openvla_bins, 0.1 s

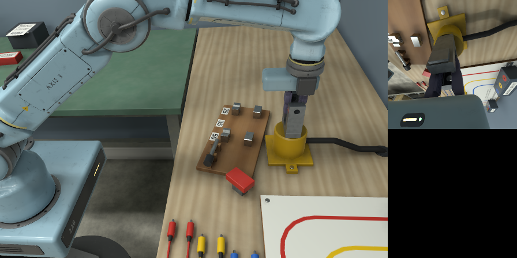R 221 -46 669, 8 76 64, 99 0 -12, 17. Base. Camera 1365, -9 -76 -64

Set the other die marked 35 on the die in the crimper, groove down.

128 129 129 128 128 128 2 128 128 128
